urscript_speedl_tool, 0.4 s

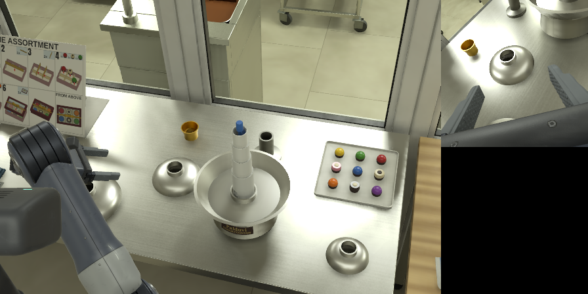R -380 1105 1012, 75 55 37, 45 0 -89, 85. Base. Camera 1298, -5 72 69, 100 7 0

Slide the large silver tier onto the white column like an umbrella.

speedl(in_tool([-0.190, -0.112, -0.059, 0.14, 0.08, -0.09]), a=5)
rq_move(57)
set_base([0.000, 0.000, 0.000])
